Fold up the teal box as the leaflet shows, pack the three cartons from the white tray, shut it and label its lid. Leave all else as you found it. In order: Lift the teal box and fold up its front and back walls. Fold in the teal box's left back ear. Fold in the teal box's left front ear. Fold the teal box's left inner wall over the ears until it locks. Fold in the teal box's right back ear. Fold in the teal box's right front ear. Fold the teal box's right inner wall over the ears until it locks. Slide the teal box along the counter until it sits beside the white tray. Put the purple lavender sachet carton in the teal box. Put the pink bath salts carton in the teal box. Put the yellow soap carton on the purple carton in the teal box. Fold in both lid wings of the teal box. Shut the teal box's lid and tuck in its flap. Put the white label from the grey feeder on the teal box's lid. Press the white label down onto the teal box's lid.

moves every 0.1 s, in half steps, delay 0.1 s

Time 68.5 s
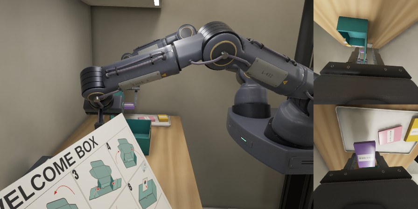C515 R467581544500599488600501505056e538489543 L463564440500564577400501500040e537500393

R524486483498536499500
R522486481498536501500
R523486479500536500500e515468479
R524486476500536500500
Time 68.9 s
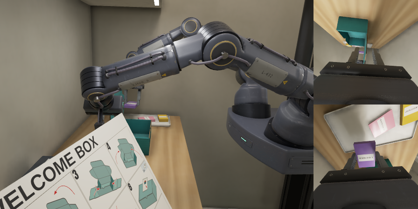C515 R471579540497599487597500478056e542482541 L463564440500564577400501500040e537500393

R524488474500536500500
R525488470498536499500
R525490466498536499500
R528490461499536498500
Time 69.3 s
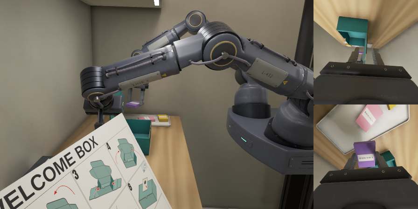C515 R476576534494599487588500452056e546475537 L463564440500564577400501500040e537500393

R530494454499536498500
R528494446499536498500
R525498434499538498500
R520500427501538498500
